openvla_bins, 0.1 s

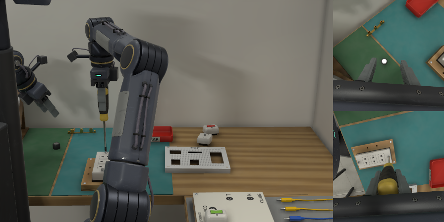R -186 -19 1530, 0 94 35, 7 -35 94, 29. L -375 -2 1656, 39 65 65, 70 26 -67, 50. Base. Camera 726, 0 -94 -35

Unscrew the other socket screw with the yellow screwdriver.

128 128 128 129 88 113 0 128 128 128 128 128 128 117 128 128 128
